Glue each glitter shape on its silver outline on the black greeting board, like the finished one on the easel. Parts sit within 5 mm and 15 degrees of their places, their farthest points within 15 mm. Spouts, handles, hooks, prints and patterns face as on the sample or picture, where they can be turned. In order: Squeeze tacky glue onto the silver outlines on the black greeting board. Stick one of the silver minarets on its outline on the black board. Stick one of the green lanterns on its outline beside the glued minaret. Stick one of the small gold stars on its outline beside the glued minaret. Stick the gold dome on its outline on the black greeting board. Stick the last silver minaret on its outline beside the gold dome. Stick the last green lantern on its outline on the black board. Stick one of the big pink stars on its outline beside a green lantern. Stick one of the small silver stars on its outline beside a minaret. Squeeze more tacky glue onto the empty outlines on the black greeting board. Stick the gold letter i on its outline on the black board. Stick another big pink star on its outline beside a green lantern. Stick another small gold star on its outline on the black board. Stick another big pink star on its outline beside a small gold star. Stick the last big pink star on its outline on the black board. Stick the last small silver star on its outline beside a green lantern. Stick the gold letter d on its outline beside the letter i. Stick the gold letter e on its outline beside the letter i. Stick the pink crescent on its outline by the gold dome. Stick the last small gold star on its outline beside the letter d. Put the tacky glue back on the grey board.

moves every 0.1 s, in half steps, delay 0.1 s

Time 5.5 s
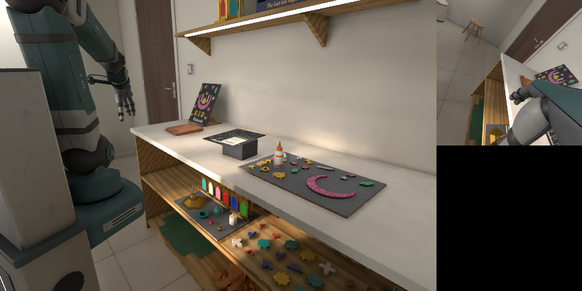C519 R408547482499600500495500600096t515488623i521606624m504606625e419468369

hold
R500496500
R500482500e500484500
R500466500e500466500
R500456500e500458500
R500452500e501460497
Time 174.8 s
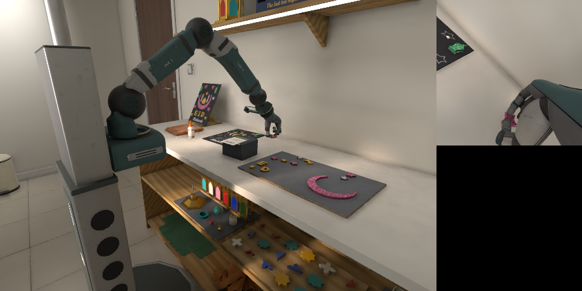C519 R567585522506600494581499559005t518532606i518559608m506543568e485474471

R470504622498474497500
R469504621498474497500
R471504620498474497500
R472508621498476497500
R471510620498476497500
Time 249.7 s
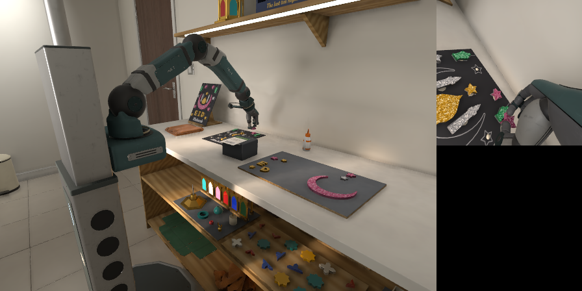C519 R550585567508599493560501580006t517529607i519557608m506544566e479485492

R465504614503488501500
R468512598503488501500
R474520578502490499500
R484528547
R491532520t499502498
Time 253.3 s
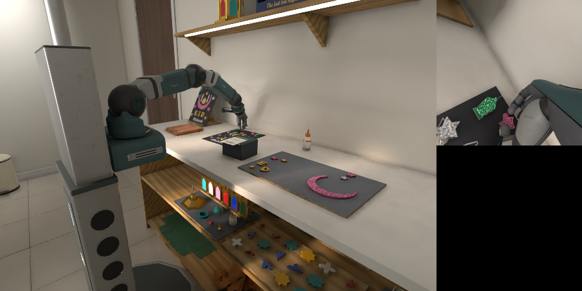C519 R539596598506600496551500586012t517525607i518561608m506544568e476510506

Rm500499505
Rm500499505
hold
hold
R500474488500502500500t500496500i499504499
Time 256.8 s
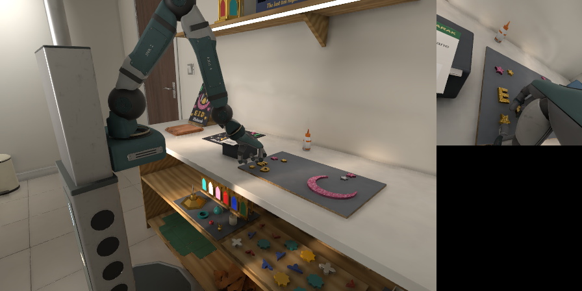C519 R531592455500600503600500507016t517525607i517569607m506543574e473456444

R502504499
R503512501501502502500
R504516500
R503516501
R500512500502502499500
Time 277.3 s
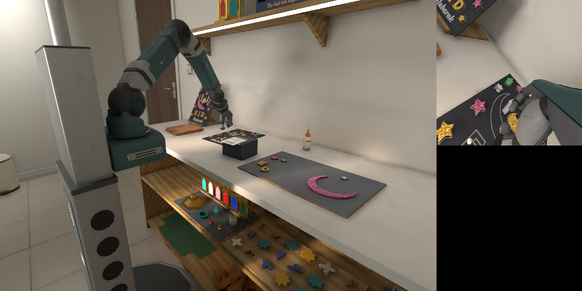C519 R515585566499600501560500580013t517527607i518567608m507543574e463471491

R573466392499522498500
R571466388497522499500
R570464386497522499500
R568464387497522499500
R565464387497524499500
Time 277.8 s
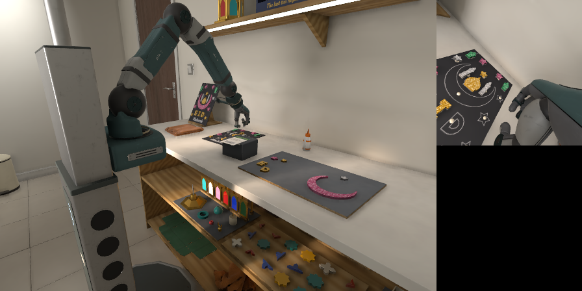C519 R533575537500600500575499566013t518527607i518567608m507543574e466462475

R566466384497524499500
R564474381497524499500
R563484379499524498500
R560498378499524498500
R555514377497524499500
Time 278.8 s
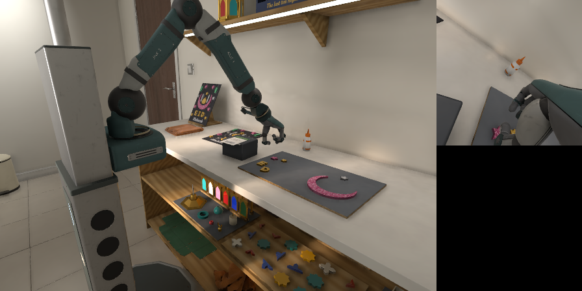C519 R558583479501600498595500530013t517527607i518567608m507543574e477461454

R505546474500504500500
R502524487
R501506495
R501500497500500500500
hold
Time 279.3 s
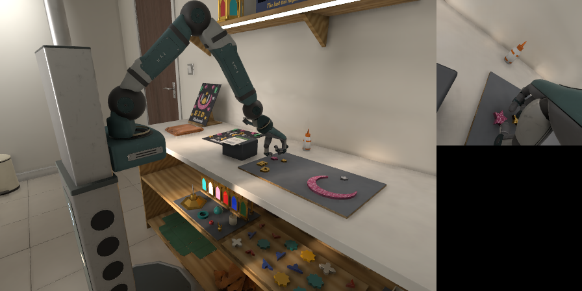C519 R559591474501600497596500527013t518527607i518567608m507543574e484466453

R500502500
R500506500503504501500
R500512500505508501500
R502516499505508501500
R502516499
R500514500501502502500
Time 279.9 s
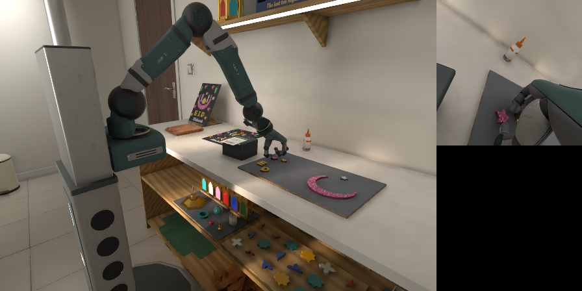C519 R560594474500600500597500522013t518527607i518567608m507543574e485467453

R500510500
R500506500
hold
hold
hold
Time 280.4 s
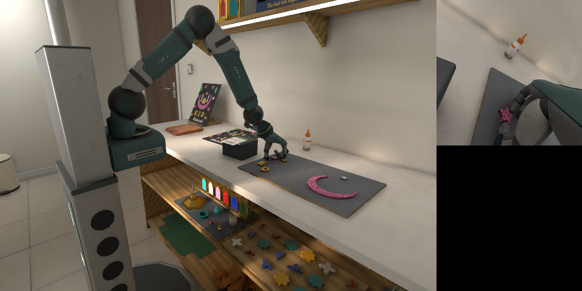C519 R560596474499600501598501522013t518527607i518567608m507543574e487469453

Rt500505500i500495500
hold
Ri500495500
Ri501495500
Rt500501500i501495500
Rt500497499i500499499
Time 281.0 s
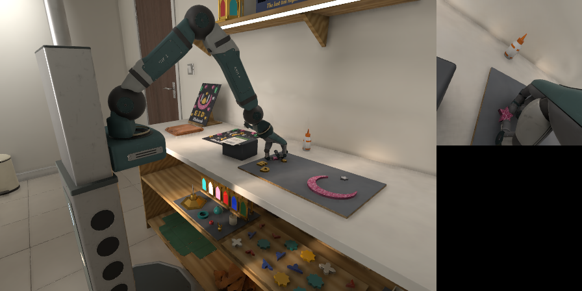C519 R560596474499600501598501522006t517531607i518561608m507543574e487469453

Rt500500498i500499498m500500498
Rt500501498m500500497
Rt500504499i500498499m500500497
Rm500500497
Ri500497500m500500497
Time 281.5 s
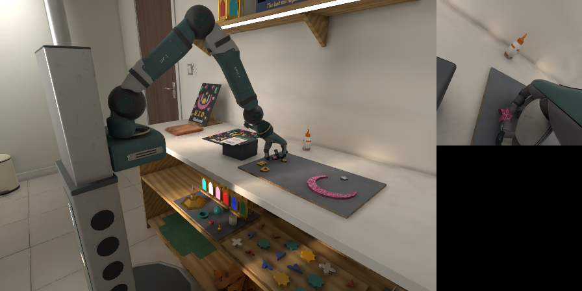C519 R560596474499600501598501522006t517531606i518561607m507543571e487469453

Rm500500497
Rt501500500m500500497
R499484503
R497458507502500499500
R491432524504500500500i500498499m500500501
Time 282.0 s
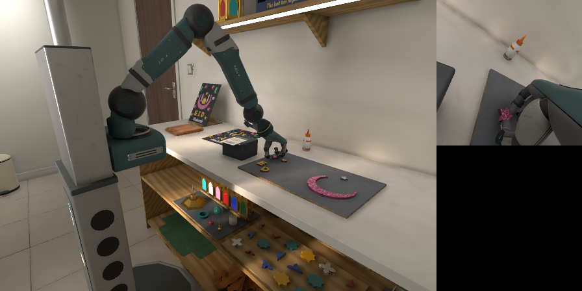C519 R560593475499600501598500522005t518531607i518560608m507544567e486468453

R481416551507498500500
R471414573507494500500
R466418583508492502500
R465428590508492502500
R463444601508490502500t499503499i500497499
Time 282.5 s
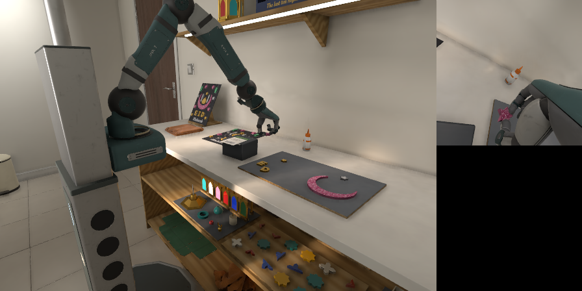C519 R553571491499600508597499526006t518531607i518560608m507544568e471457455

R459466611508488502500m500500499
R456488614509486504500i501496498
R456514614509488504500t500504498i501495498m500501498
R459540611509490504500m500501498
R461560602509490504500m500501498
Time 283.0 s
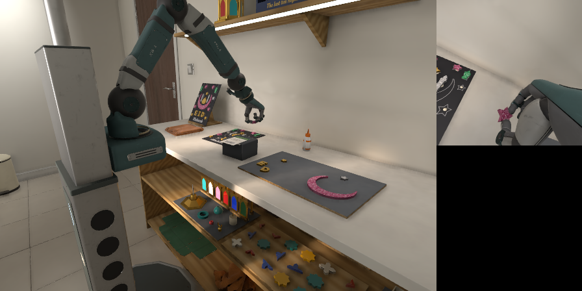C519 R542568521495599515593499536005t518532607i518560608m507544567e465455463

R463574594509492504500t500503498
R467578582509494504500
R473574567507496503500
R480562549507498503500
R487550529
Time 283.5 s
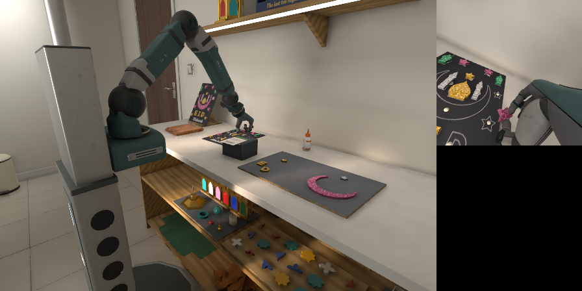C519 R534587543491597521591500542006t518532607i518560608m507545565e472467478

R494532513
R498514504t500501499i501496498m500500501
Rm500499502
hold
Rt499502499
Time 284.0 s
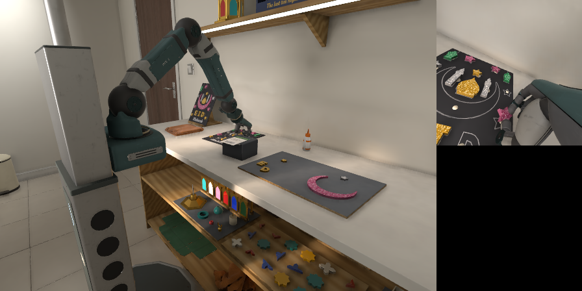C519 R533592545490597522591500542005t518532607i518560608m507544566e474472482

R500504500499498498500
R500510500497496499500
R500514500496496500500
R502516499
R502514499
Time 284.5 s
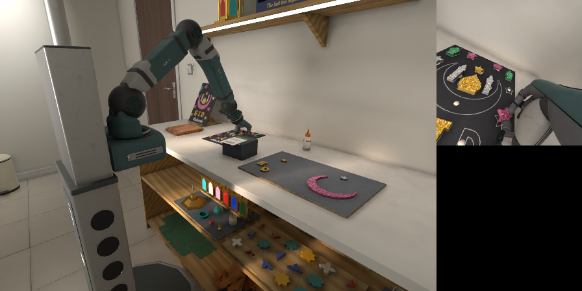C519 R533595545490597520590500544005t518532607i518560608m507544567e475473483

R500512500
R500508500
hold
hold
Rt500501499i500498499
Rt499500500i500499500
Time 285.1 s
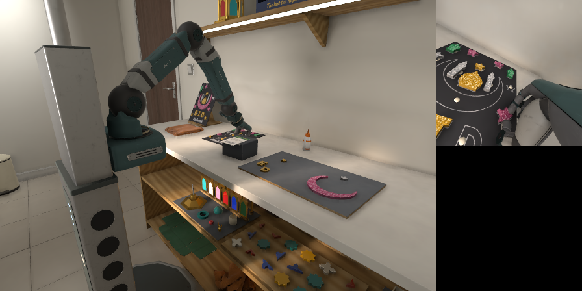C519 R533597545490597520590500544005t518532607i519560608m507544567e476475484

Rt500498500i500502500
Rt500495500i500504500
Ri500504500
Rt500498500i500504500m500500501
Ri499502500m500500504
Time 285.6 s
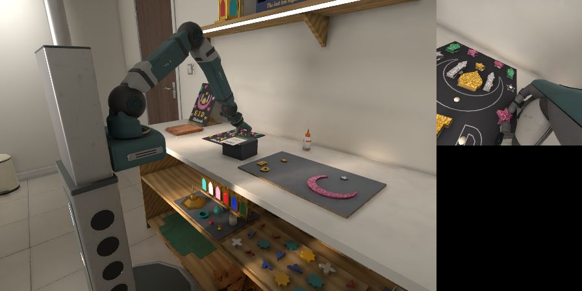C519 R533597545490597520590500544011t518528607i518564608m507544567e476475484

Rt500501500m500500505
Rm500500505
R500500500
Rm499500502
hold
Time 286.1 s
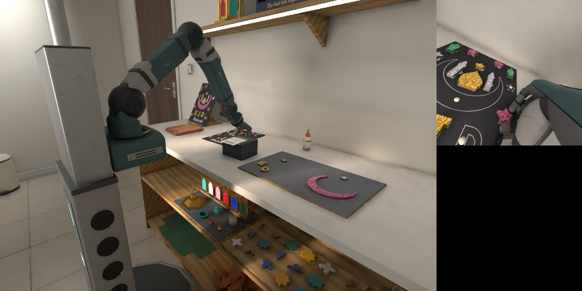C519 R533597545490597520590500544011t518528607i517565608m506543573e476475484

Rm500500501
R505486497t500499500i500501500m500500501
R511460491499500498500
R535448472499504498500
R568456446496510498500
R588472424495514499500
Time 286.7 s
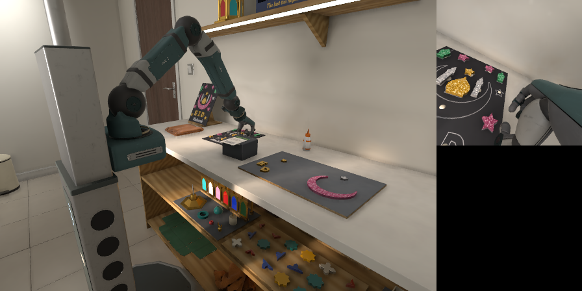C519 R538589541492598519591499542013t518527607i517566608m506543574e475471480

R589482412496516498500
R585488405495516496500
R581494398495516499500
R578496393495516499500
R576496389493516497500
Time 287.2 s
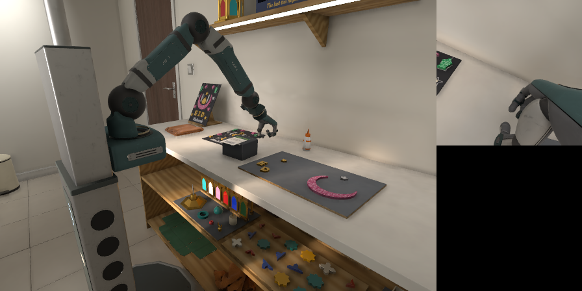C519 R562585516496599515596500527013t518527607i517566608m506543574e482470469

R571498388495516499500
R569498389495516499500
R568500387495514499500
R568500387495514499500
R567498386495514499500
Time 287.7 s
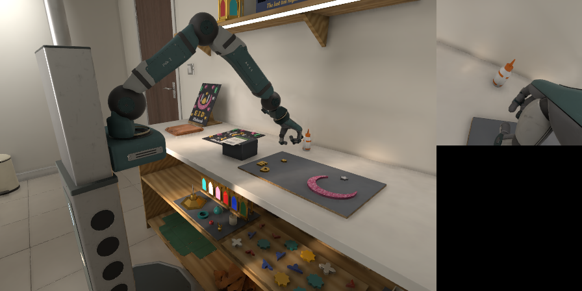C519 R581585486499599511599499513013t518527607i517566608m506543574e489473457

R566500384495514499500
R563500383495514499500
R560502383495512499500
R558504382495512499500
R552504380495512499500
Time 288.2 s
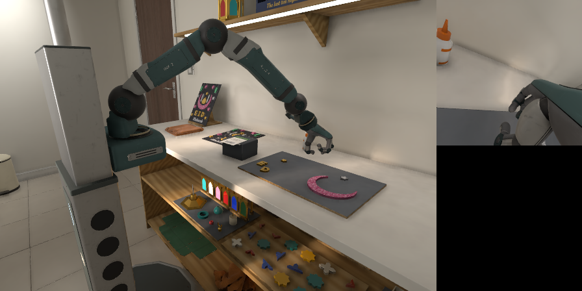C519 R598585456501600505600499500013t518527607i517566608m506543574e497480445

R544508386496512500500
R531512400496510500500
R520518425496506500500
R511524452497504499500
R505522474
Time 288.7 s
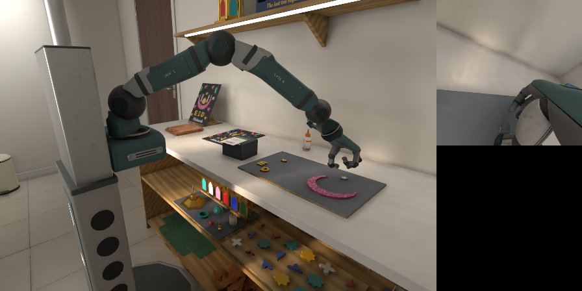C519 R607588430500600501600500491013t518527607i517566608m506543574e503489434

R503512489
hold
hold
hold
R497504499498498501500
R497510499
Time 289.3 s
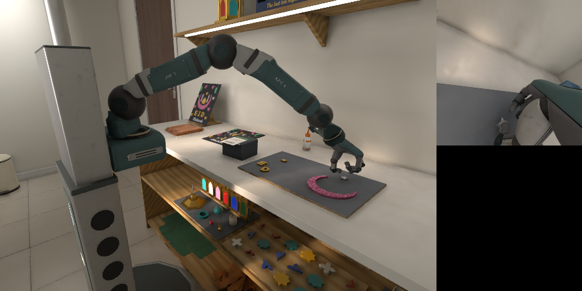C519 R608591428501600501600500490013t518527607i517566608m506543574e504492433

R497512499498498501500
R496514498497496499500
R499514498
R500512500
R500510500
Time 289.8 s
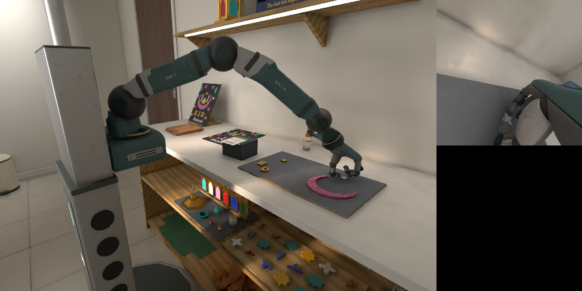C519 R607594427500600499600500493013t518527607i517566608m506543574e504493432

R500508500
hold
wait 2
Rt500505500i501494500
hold
hold
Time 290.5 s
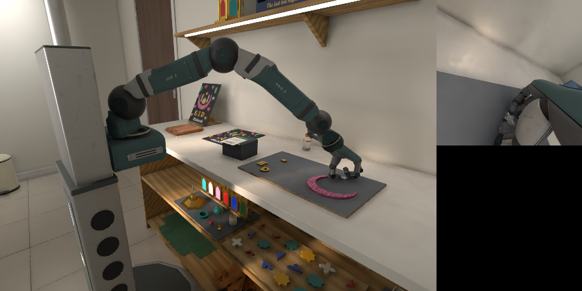C519 R607596427500600499600500493012t518528607i518566608m506543574e505494432

Ri500494500
Rt500501500i500494500
Rt500498500
Rt500499499i500499498
Rt501502498i501498497m500500497
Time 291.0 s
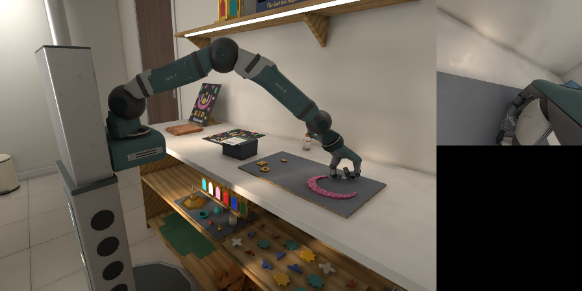C519 R607596427500600499600500493004t518531607i518557609m506543574e505494432

Rt500504498
Rt500504498i500497499m500500497
Rt500502500i500498500m500500497
Rt500500499m500500497
Rm500500497
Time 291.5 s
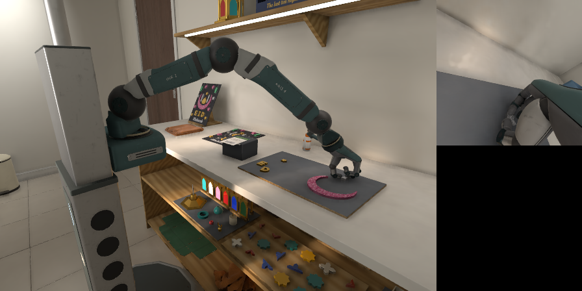C519 R607596427500600499600500493002t518533606i518558608m506544571e505494432

R496488505498498501500
R490464515498496501500
R480452545497490499500
R463460583496482500500
R450476611496476500500
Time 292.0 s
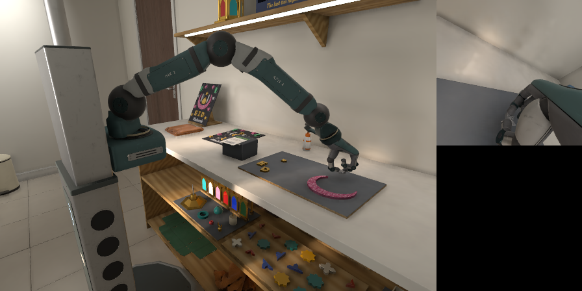C519 R605589432500600498600499497003t518532605i518557608m506544568e502488435

R446486621496474500500
R446492621496472500500
R446494621495470499500t500501500
R445496623495470499500
R445498623496470500500i501497498
